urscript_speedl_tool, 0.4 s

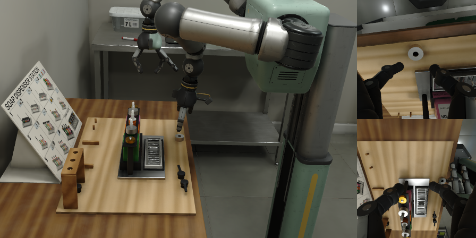R -85 512 1496, 0 100 0, 99 0 13, 42, tips 0 -31 145, 23 101 131, 0 29 146, -23 103 129. L 48 685 1392, -13 99 1, -14 -1 -99, 43, tips 0 32 145, 23 -102 129, 0 -30 147, -23 -103 129. Base. Camera 764, 3 43 90, 100 -6 0

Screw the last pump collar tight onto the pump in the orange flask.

speedl(in_tool([-0.001, 0.000, 0.000, 0.00, 0.00, 0.00]), a=5) # right
rq_move(171) # right
set_thumb([0.000, 0.000, 0.000]) # right
set_index([0.000, 0.000, 0.000]) # right
set_middle([0.000, 0.000, 0.000]) # right
set_ring([0.000, 0.000, 0.000]) # right
speedl(in_tool([0.001, -0.008, 0.008, 0.01, 0.00, -0.02]), a=5) # left
rq_move(167) # left
set_thumb([0.000, 0.000, 0.000]) # left
set_index([0.000, 0.000, 0.000]) # left
set_middle([0.000, 0.000, 0.000]) # left
set_ring([0.000, 0.000, 0.000]) # left
set_base([0.000, 0.000, 0.000])
